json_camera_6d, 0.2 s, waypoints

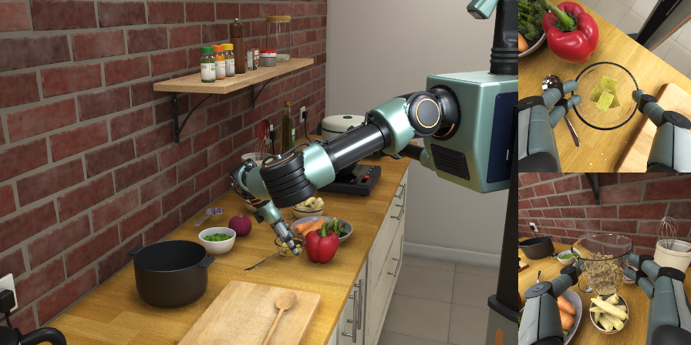R 215 -60 1847, -98 18 -3, -8 -29 95, 57, tips 0 -38 146, 12 37 147, -12 35 147. L 85 195 1472, 51 80 33, 20 26 -94, 77, tips 0 50 145, 12 -46 145, -12 -42 144. Camera 1615, -2 -96 -29
{"right": {"position": [0.215, -0.060, 1.847], "rotation": [-0.158, -0.941, -0.299, -0.084, -0.289, 0.954], "gripper": 0.057, "thumb": [0.000, -0.038, 0.146], "index": [0.012, 0.037, 0.147], "middle": [-0.012, 0.035, 0.147]}, "left": {"position": [0.085, 0.195, 1.472], "rotation": [0.839, -0.543, 0.027, 0.198, 0.260, -0.945], "gripper": 0.077, "thumb": [0.000, 0.050, 0.145], "index": [0.012, -0.046, 0.145], "middle": [-0.012, -0.042, 0.144]}}

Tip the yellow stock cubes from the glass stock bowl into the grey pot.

{"right": {"position": [0.214, -0.059, 1.847], "rotation": [-0.157, -0.939, -0.307, -0.082, -0.297, 0.951], "gripper": 0.042, "thumb": [0.000, -0.024, 0.143], "index": [0.012, 0.026, 0.145], "middle": [-0.012, 0.023, 0.145]}, "left": {"position": [-0.009, 0.169, 1.445], "rotation": [0.812, -0.579, 0.072, 0.248, 0.230, -0.941], "gripper": 0.063, "thumb": [0.000, 0.034, 0.145], "index": [0.012, -0.031, 0.144], "middle": [-0.012, -0.029, 0.143]}}
